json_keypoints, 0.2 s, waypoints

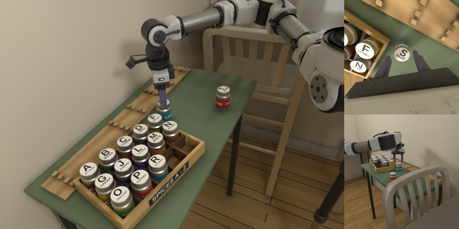R 713 9 98, 0 -1 -100, 64 -77 1, 58. Base. Camera 297 578 585, 44 -65 -62, -86 -51 -7
{"arm": {"points": [712.9, 9.7, 218.4, 688.1, 38.8, 98.2, 737.7, -21.5, 98.7]}, "base": [0.0, 0.0, 0.000]}

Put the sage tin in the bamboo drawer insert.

{"arm": {"points": [712.9, 9.4, 201.0, 695.7, 29.3, 80.8, 730.1, -12.5, 81.2]}}
